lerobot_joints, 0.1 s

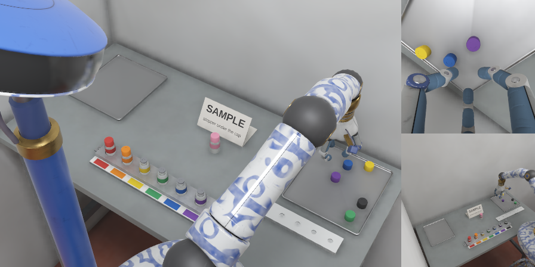R joints 15 53 20 71 -22 53 -95, 665 -49 72, 11 -3 -99, -24 97 -6, 35, tips 0 -26 147, 22 13 146, -22 13 146. Torso joints 574. Base. Camera -327 -278 1134, 57 39 -72, 55 -83 0
{"j1.pos": 15.3, "j2.pos": 53.4, "j3.pos": 20.1, "j4.pos": 70.7, "j5.pos": -22.1, "j6.pos": 53.3, "j7.pos": -95.1, "grip.pos": 25, "thumb_x.pos": 0.0, "thumb_y.pos": -25.6, "thumb_z.pos": 146.6, "index_x.pos": 22.4, "index_y.pos": 12.9, "index_z.pos": 146.2, "middle_x.pos": -22.1, "middle_y.pos": 13.0, "middle_z.pos": 146.2, "t1.pos": 574.5, "forward.pos": 0.0, "left.pos": 0.0, "turn_left.pos": 0.0}

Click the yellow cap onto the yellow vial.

{"j1.pos": 17.9, "j2.pos": 59.9, "j3.pos": 21.0, "j4.pos": 58.7, "j5.pos": -22.7, "j6.pos": 58.1, "j7.pos": -104.0, "grip.pos": 25, "thumb_x.pos": 0.0, "thumb_y.pos": -25.9, "thumb_z.pos": 146.4, "index_x.pos": 21.7, "index_y.pos": 12.4, "index_z.pos": 146.2, "middle_x.pos": -22.5, "middle_y.pos": 13.0, "middle_z.pos": 146.5, "t1.pos": 574.5, "forward.pos": 0.0, "left.pos": -0.1, "turn_left.pos": 0.0}
